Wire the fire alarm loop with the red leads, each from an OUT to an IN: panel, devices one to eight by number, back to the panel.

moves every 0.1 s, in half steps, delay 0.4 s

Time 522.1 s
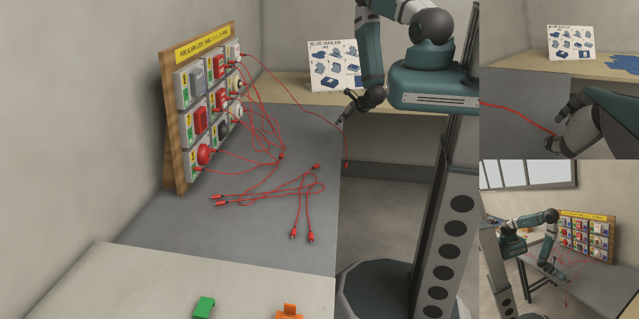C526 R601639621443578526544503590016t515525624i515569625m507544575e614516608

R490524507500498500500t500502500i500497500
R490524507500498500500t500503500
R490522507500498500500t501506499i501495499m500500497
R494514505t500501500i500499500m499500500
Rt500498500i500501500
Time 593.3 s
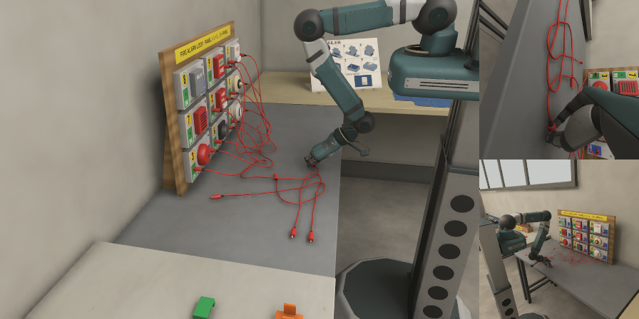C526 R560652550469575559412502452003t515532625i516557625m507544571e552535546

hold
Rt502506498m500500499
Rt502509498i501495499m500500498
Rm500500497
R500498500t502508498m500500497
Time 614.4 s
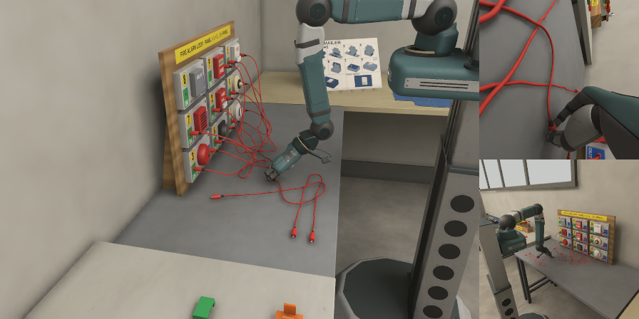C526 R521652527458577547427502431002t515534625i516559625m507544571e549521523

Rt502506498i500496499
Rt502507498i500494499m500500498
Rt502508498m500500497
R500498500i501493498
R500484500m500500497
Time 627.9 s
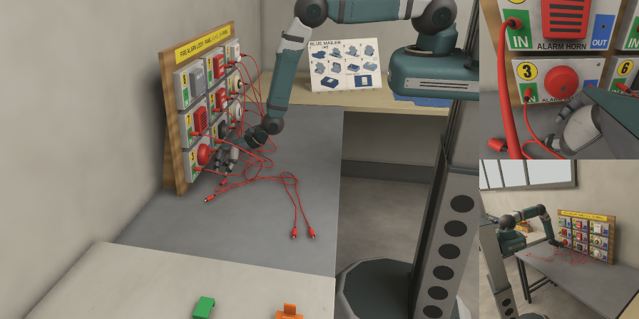C526 R478644526459578453427503568011t515528624i516565626m506544574e549521532

R504512496
R503514497
R501514499500500500500
R501510499
hold
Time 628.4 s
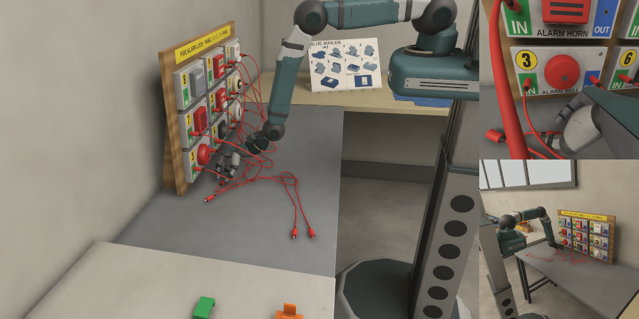C526 R479650525459578453427503568012t515528624i515565625m506544574e549526531

Rt499500500
hold
Rt500506500i500496500
hold
Ri500495500
Rt499505500i500494500
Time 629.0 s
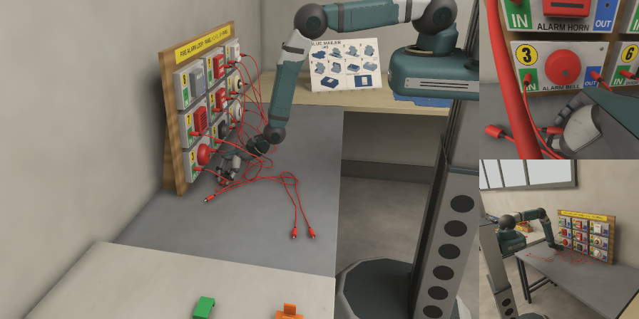C526 R479652525459578453427502568011t516528625i516565625m506544574e549528531

Rt499505500i500494500
Rt500503500i501493500
Rt500503499i500495499
Ri500496498m500500498
Ri500496498
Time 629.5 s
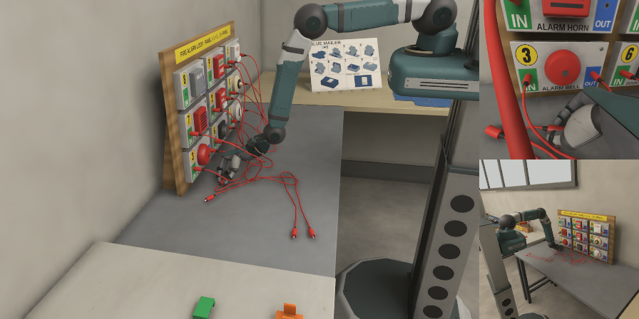C526 R479652525458578453427502568003t515534625i516561626m506544574e549528531

Rm500500497
hold
hold
R504502496513488488500
R506500495526474479500
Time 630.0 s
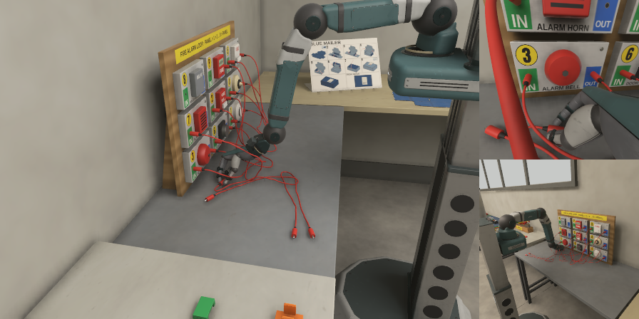C526 R479652525458578453427502568002t515535625i516560626m506544572e549528531

R507500493531468477500
R507500493531466480500
R506500495529464481500
R505502493529464484500
R505502493529462487500
R505502493529460490500
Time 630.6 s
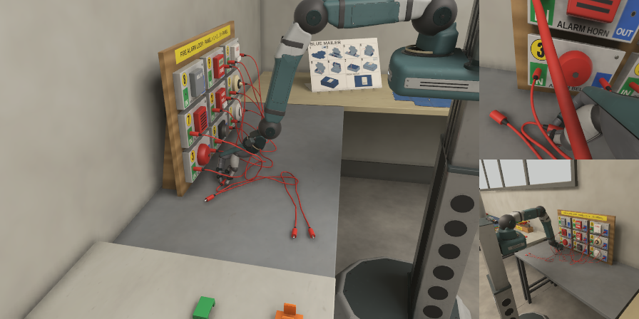C526 R481652525474588461417501556002t516535625i516560626m507544571e549524530

R503502492529460493500
R502502490529458493500
R500504492529458496500
R500504492528458498500
R499504490528458501500
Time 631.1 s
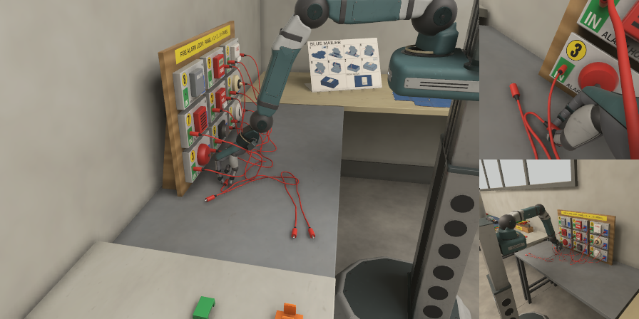C526 R482652524497598482403501525002t516535625i515560626m507544571e549520529

R498504491528458504500
R498504491528460507500
R498504491528460507500
R498504491528460510500
R498504491529460514500
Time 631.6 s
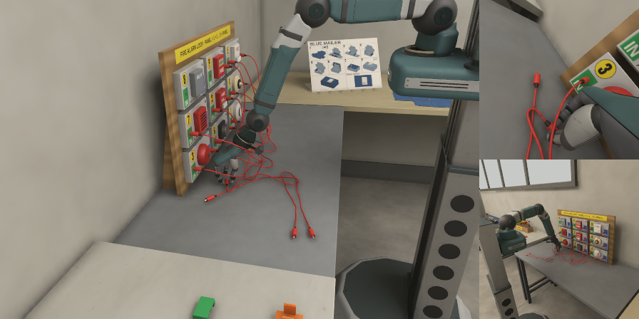C526 R482652523501600506400502491002t516535625i516560626m507544571e549520526

R499504493529462517500
R500506492529464517500
R502506493530466521500
R503506494529468525500
R503506494528472528500
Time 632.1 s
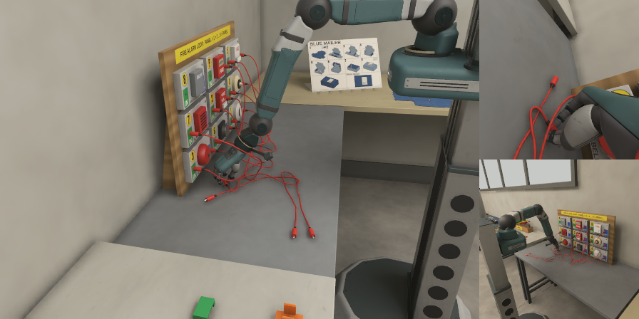C526 R481652522484593533413502452002t515534625i516559626m507544571e549521523

R503506494527476527500
R503504497518484516500
hold
hold
hold
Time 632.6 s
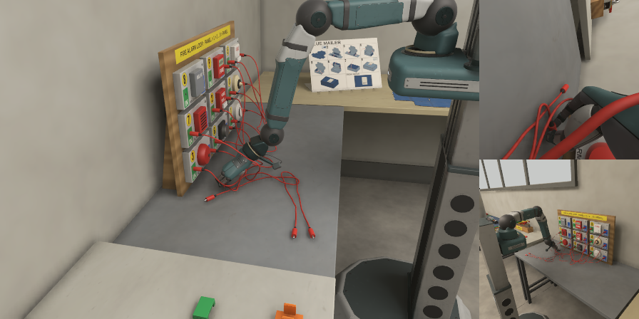C526 R480652521454575547431502428002t515534625i516559626m507544571e549525521

Rt501507498i501494498m500500499
R500502500t501508498i501493498m500500497
hold
R500498500t501508498i501493498m500500497
R500488500t501510497i501491497m500500497
R499474501503498500500t501508498i501492498m500500497
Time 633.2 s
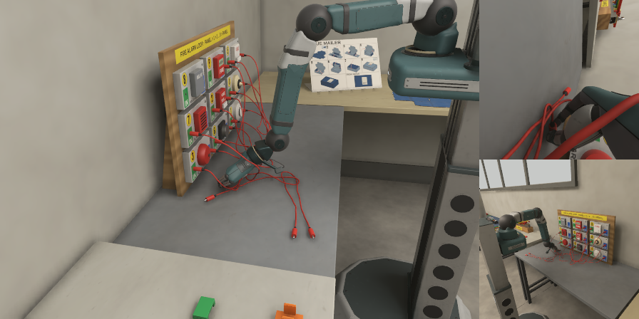C526 R480652521445568549435503424002t515534625i516559625m507544570e549528520

R498460504506496497500i501493498
R501454507510494493500
R502450514515492492500
R505450523519490491500
R510452532520488487500
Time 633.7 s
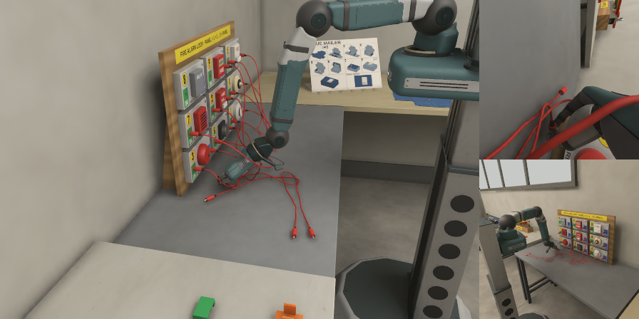C526 R480649520445567549436504423001t515535625i516559626m507544566e550525520

R512454537522488485500
R512454540522488485500
R514454539522486485500
R515454540521486484500
R514456539518488484500
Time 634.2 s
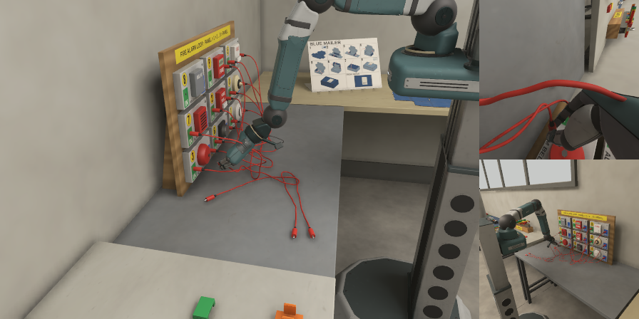C526 R482635526446564555445523420001t515535625i516559626m507544565e551510522

R507472526510492491500i501492498
hold
R500500503501500499500
hold
hold
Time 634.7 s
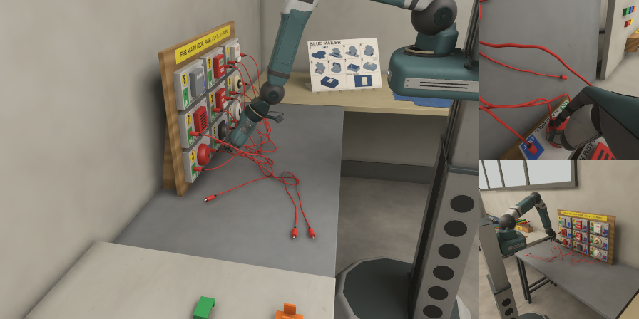C526 R485623536448560560459544420001t515535625i516559626m507544565e555495527

R497480514506494492500
R495462527512488481500
R494454529514486477500i502491497
R496454531512486478500t500507498
R493456531512486478500
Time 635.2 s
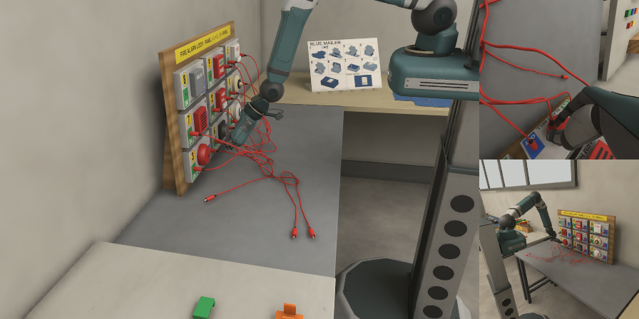C526 R486622537448560561461546420001t515535625i516559626m507544565e556494528

R489460529509486481500i501492498
R482466525506490486500t500508498
R478472520505494490500
R472478517
R470484511
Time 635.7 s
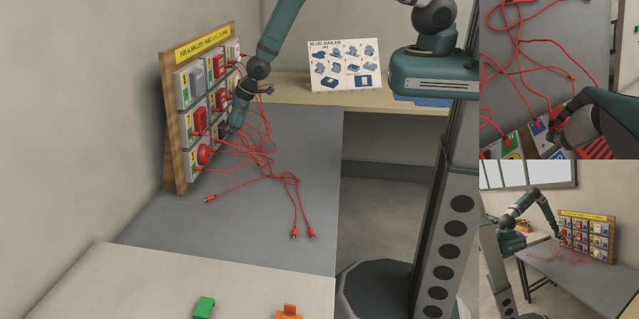C526 R484610545452563561483562423001t515535625i516558626m507544565e560485531

R481492506500502500500
hold
hold
hold
hold
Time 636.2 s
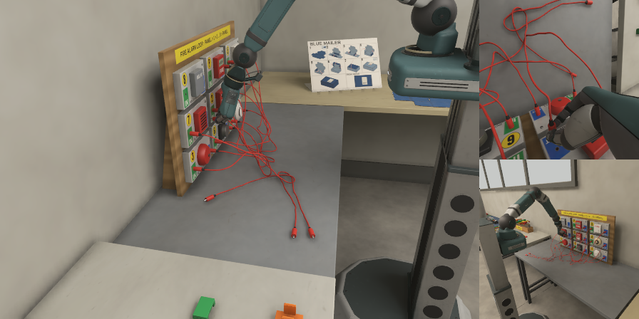C526 R478604549454564561490565424001t515535625i516559626m507544565e560484533

R491498502501498501500
R483496505503496503500
R483496505
R487498504
R491500502
R494500503
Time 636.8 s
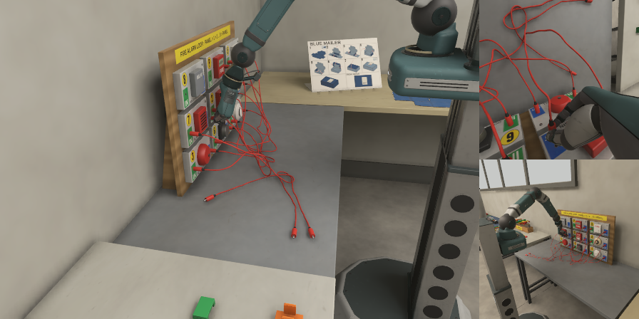C526 R476604549453563561489565425001t515535625i516559626m507544565e560485533

hold
R496500501501498501500i501491497
Rt499509497i501490496m500501499
R497500503501498504500t500511497i502488496
R497500503500500508500t499512496i502487496m500501498
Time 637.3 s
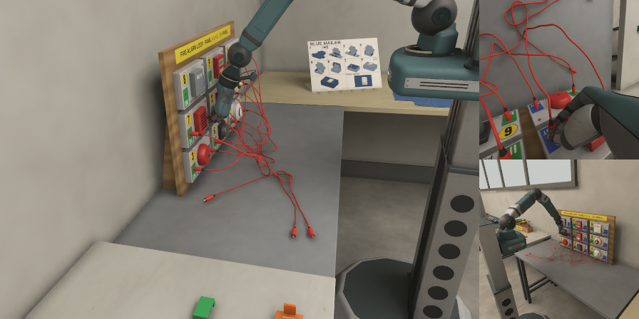C526 R473603550452563561490565425001t516535625i516559626m507544565e559487534

R499500501498504510500t499514495i502486495
R494498500494510503500t500515495i502485494
R493496501493512495500
R494498503497502494500
R497500503504492499500
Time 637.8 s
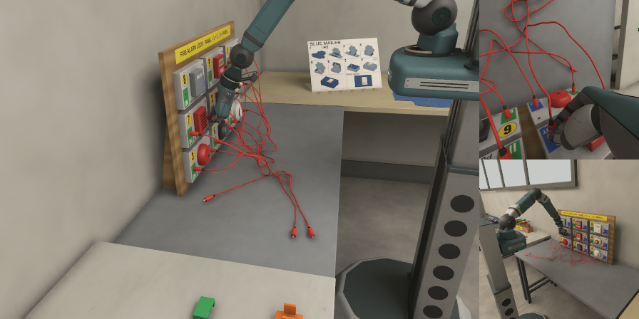C526 R473603550449561561487565425001t516535625i516558626m507545563e559486534

R497502503504492504500
R497502503502498509500
hold
hold
hold
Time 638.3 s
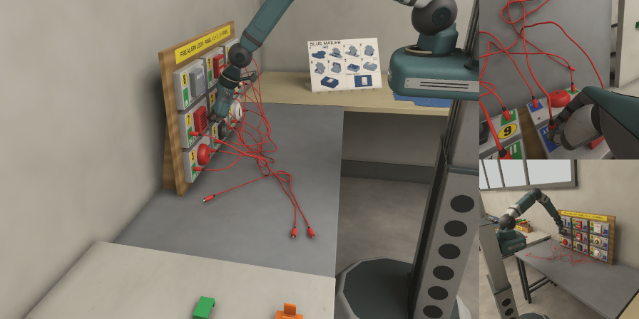C526 R473603550451562562487564425001t516536625i516558625m507545563e559487534

R496500501501498499500
R497500500
R496502501503498506500
R496502501502498511500
R497502503504496513500
R494502503504496510500
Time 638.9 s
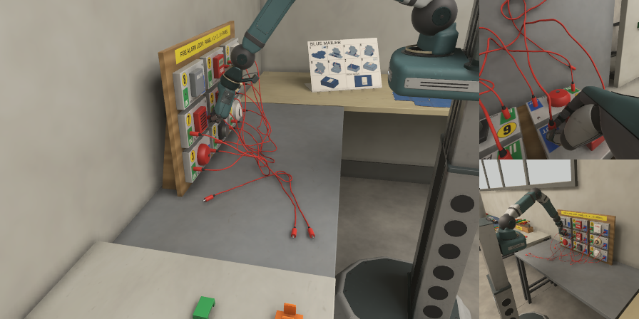C526 R473604550449560562486565425001t516536625i516558625m507545563e559486534

R494500503503496503500
R493498501500498497500
R491496502496504496500t499515495
R490496501493510498500
R493500501495508507500
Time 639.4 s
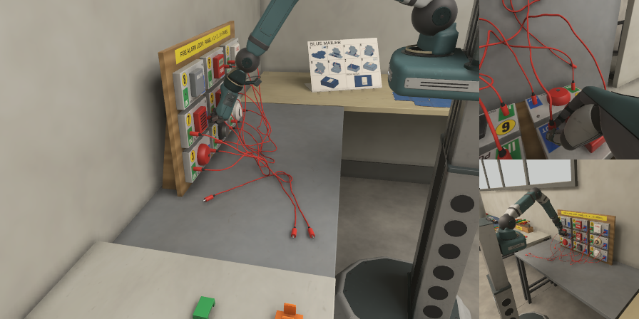C526 R473604550444555562483565426001t516535625i516558625m507545563e560486534

R494502503499502511500
R496500504504496507500
R496500504504492502500
hold
R494500503501498501500
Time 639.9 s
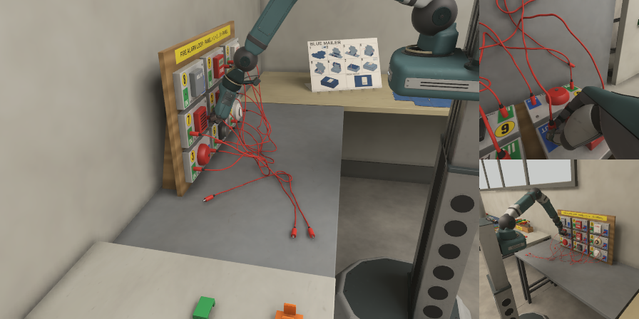C526 R472604550446557562480563425001t516535625i516558625m507545563e559486534

hold
R494498503t498515495
R494498503501498499500
R494498503504494496500
R496496501506492495500
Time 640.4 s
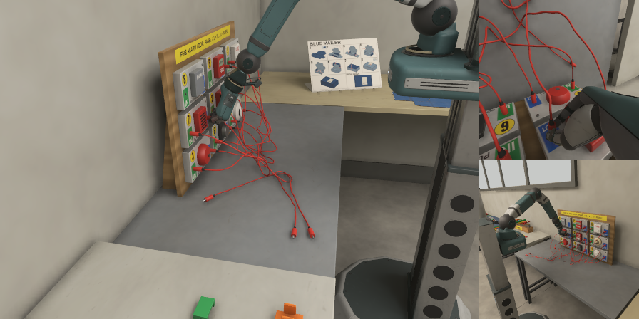C526 R472604550443554562481565426001t516535625i516558625m507545563e560486534

R494496500504494496500
R494496500
hold
R493496501
hold
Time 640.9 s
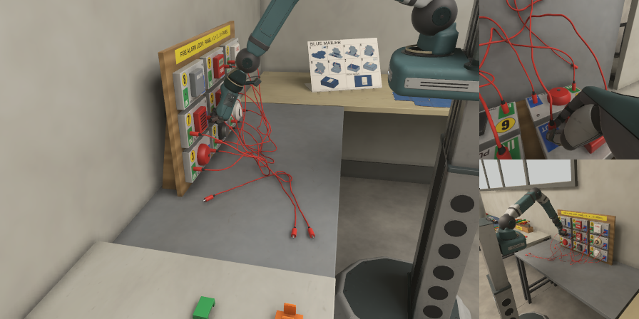C526 R473604550442554561486567427001t516535625i516558625m507545563e560486534

R494498503
hold
hold
R494500503503496506500
R496502501504494507500
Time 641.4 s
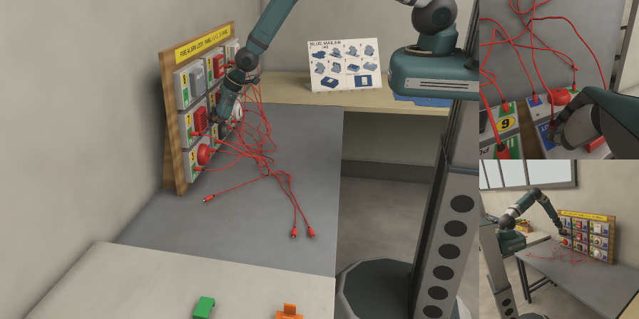C526 R472603550442554561487567427001t516536625i516558625m507545563e560486534

R493500501497504503500
R492498500492512500500
R492498500491512505500
R493498501494510514500
R496500504502500517500
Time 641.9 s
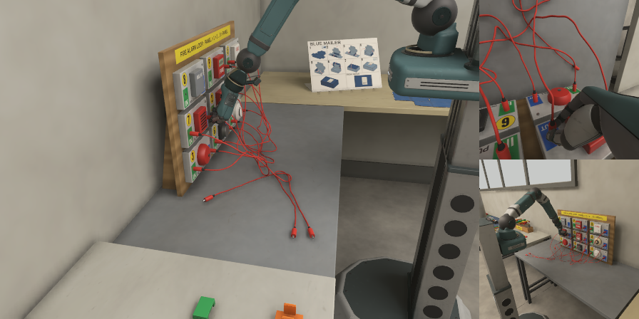C526 R472603550439552560487568428001t516535625i516558625m507545563e560486534

R496502504509490513500
R496502504511486501500
R494498503508490490500
R493496501500498492500
R492496500496506498500
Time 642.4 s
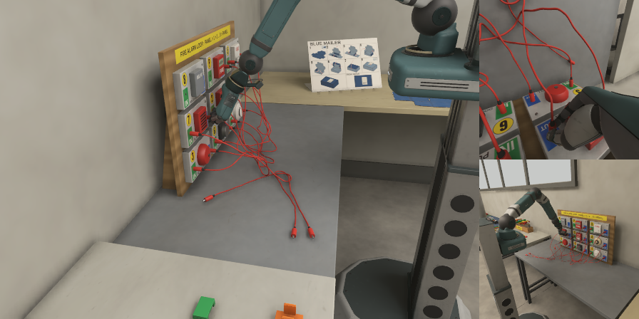C526 R472604550440551562477563426001t515536625i516558625m507545563e560486534

R492498500496506501500
hold
hold
R496498501t499507498i501492498
Rt501500500i500499500
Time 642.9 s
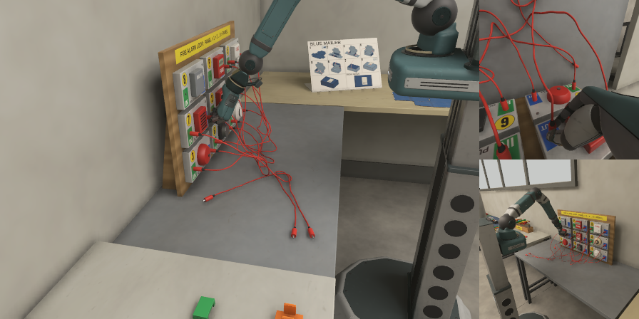C526 R472604550439551561483566427001t515535625i516558625m507545563e560486534

R497500500t500498500i500502500
R499500501t500496500i500504500
R506504503501498501500t499493499i499507499m500500502
R515504505504496504500i499507499m500498506
R521504502507494505500t500497500i500503500m500499504
R520504501507492505500m500499507
R516504499506494503500
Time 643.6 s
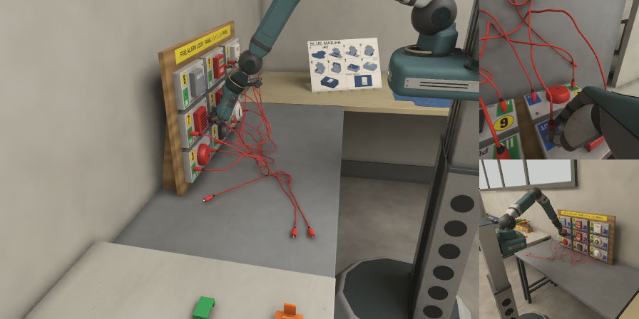C526 R472604550440551561481566427005t515533625i516561626m507545563e560486534

R510502502503496503500i500499500m499500505
R504500502
Rm500500502
hold
R500500500
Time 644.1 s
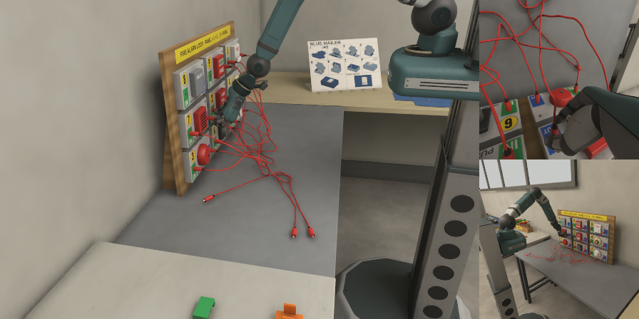C526 R476605551434546560483569429012t515528625i516566626m507543571e560484534

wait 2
R500504497
R499510496t500506500i500495500
hold
Rt500506500i500494500
Rt500502499i500497499
Rt501507498i501492498m500500499
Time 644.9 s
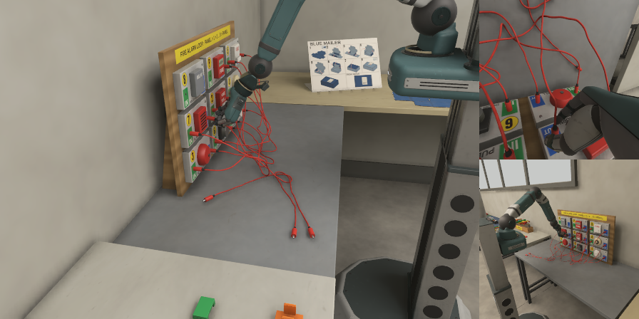C526 R477605551434545560483569430011t515528625i515566626m507543574e560485534

Rt500503499i500496499m499500500
Rt500508498i501492498m500500498
Rt501511496i502489496m500500497
hold
R497496500t501511496i502489496m500500497
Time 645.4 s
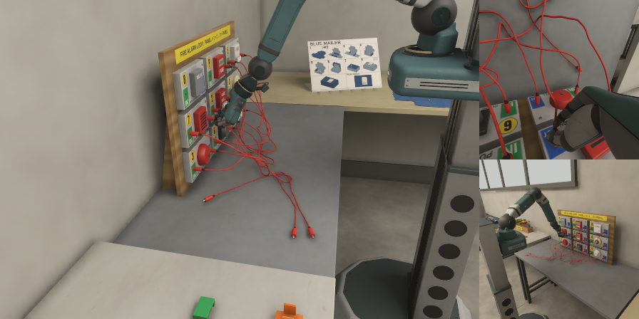C526 R477606550434545560483569430000t515536624i516558625m507543574e560485534

R494492500m500500497
R491490502m500500497
R486490505t501512496i502488495m500500497
R480492508m500500497
R477494507501498501500m500500497
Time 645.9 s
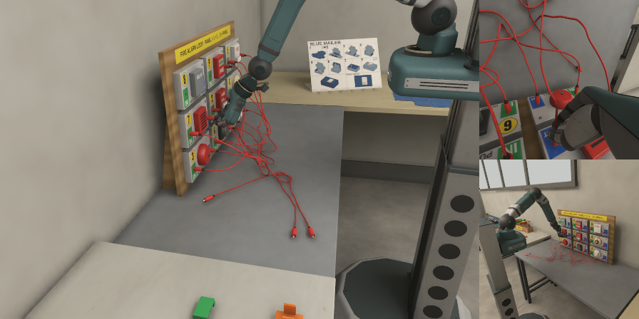C526 R477606550434545560483569429000t516539623i516555624m506544570e560485534

R476496509m500500497
R473496509501500501500
R477496507
Rm500501499
hold
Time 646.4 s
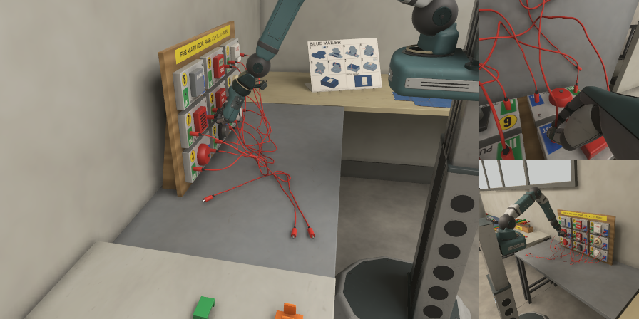C526 R476604551434545560484569430000t518539623i517554624m507544566e560485534

hold
R486494505
R493496504
R499498501
R503498500t499511496i501488496
R503498500t499506498i501493498m500500502
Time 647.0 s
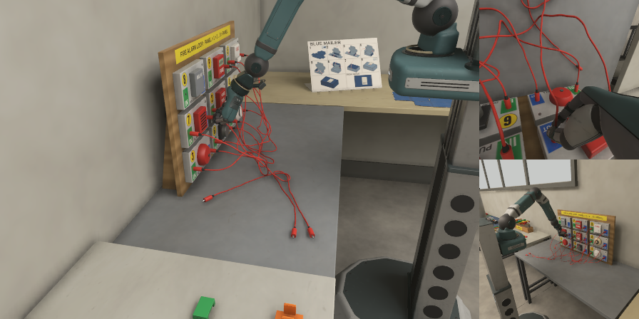C526 R475604551434545560484569430000t518539623i517555624m507545563e560486534

Rt499496500i500502500m500500504
Rt499490501i499508500m500498508
Rt499489501i498509500m500499509
Ri498509501
Ri499504501m500500502
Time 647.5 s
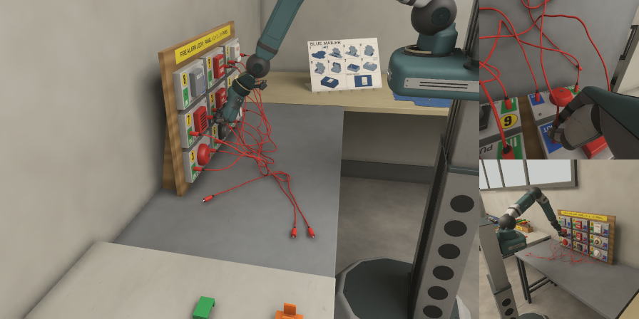C526 R475604551434545560483569430000t516539623i517556625m507545564e560485534

Rt500499500i500500501m500500501
Ri500499500
hold
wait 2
R515492489500498500500
R532486479500496500500
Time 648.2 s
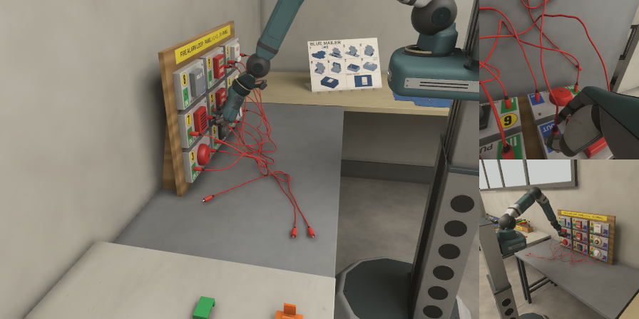C526 R475604551433545560483569430011t515528624i515566626m507543574e560485534

R548482475500496500500
R559484476500496500500
R572486475
R579488474497500500500
R572492469489508502500
R558496466479520503500
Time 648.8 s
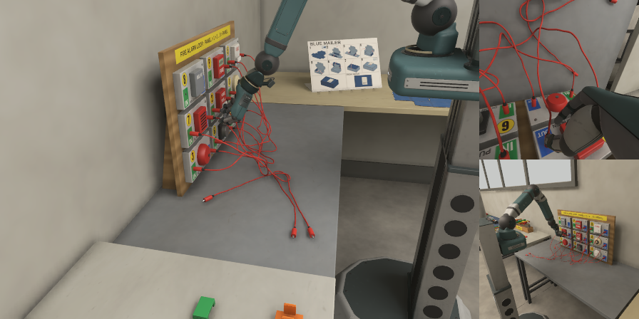C526 R483601546432544558485569430011t515528624i515566625m507543574e563480532

R538500462466532507500
R526504457456542508500t500499500i500501500
R519506456450548508500
R515506454447548508500
R515508454446550506500
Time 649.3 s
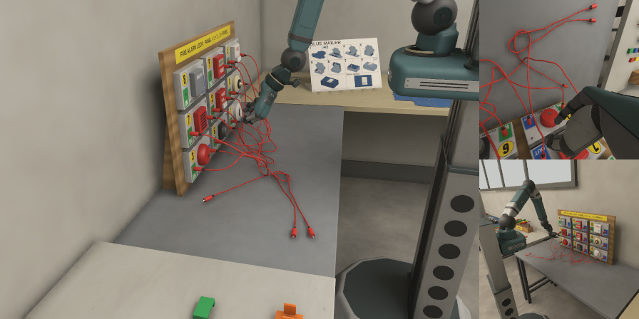C526 R502599538436550559477560423011t515528624i515566625m507543574e570471528

R515508457443550506500t500499500
R515506457442548505500
R515506457442548505500i500501500
R512510457440548506500
R510512458439546504500
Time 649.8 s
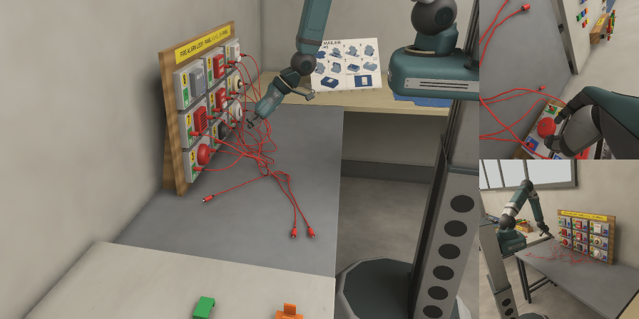C526 R507602526458574552438518424013t515527624i515566625m507543574e570470524

R508516458439544502500
R503520456436544501500
R499524457436542501500
R493528457436542501500
R489532456435540500500
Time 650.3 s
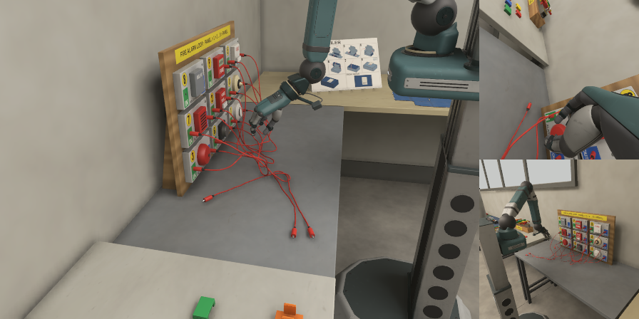C526 R511605513471594519410481460014t515526624i515567625m507543574e568473520

R487536453434538498500
R484538453434536498500
R479540454435534497500
R473544459439532496500
R469546463445528496500
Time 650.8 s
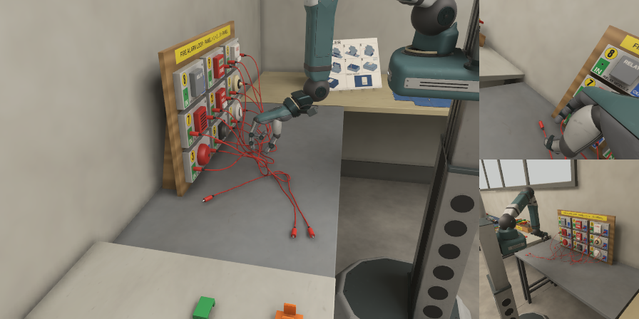C526 R509612500470591473405473513014t515526624i515567625m507543574e562484516

R462546473456522497500
R453546481468516497500
R442548490480512499500
R436548499492508500500
R436546507497506500500
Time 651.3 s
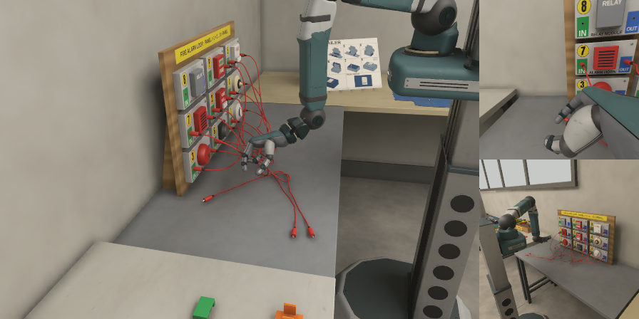C526 R502624487459567437414495550014t515526624i515567625m507543574e555503509

R438544516500506500500
R445540526500506500500
R452536533500506500500
R460532539501508501500
R467526544501508501500
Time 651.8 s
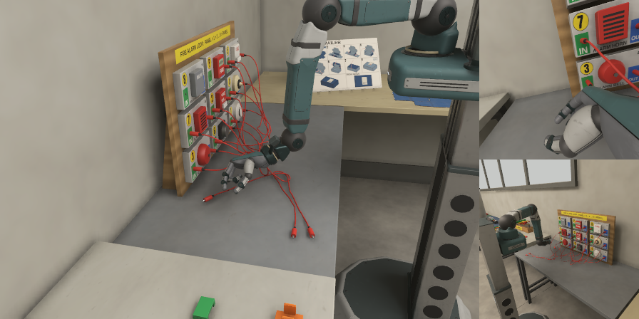C526 R485636485454558433418503558014t515526624i515567625m507543574e552520508

R475522544501508499500
R480518543501508499500
R481514539500508500500
R486514535500506500500m499500501
R492516524500504500500
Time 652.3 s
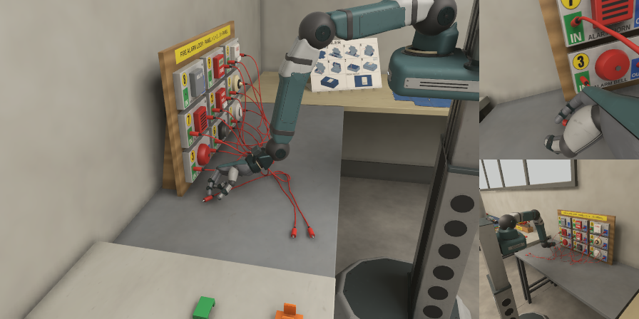C526 R474645494450558436422502563014t515526624i515567625m507543574e550532514

R497520514
R498520507
R500518503
R500512500
R501504499500500500500
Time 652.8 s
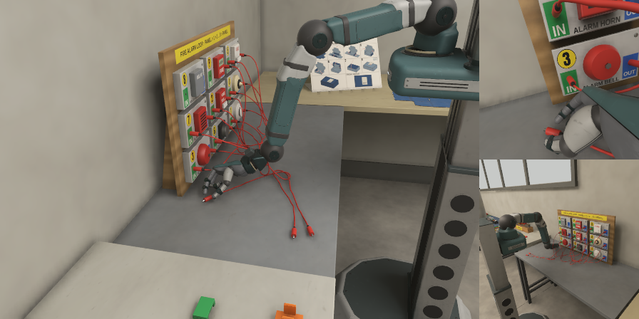C526 R470650502447558439426503567014t515526624i515567626m506543575e550538519

R501504499
Ri499502500
hold
R500504497t499499501
R499504496t499504500i499497500
hold
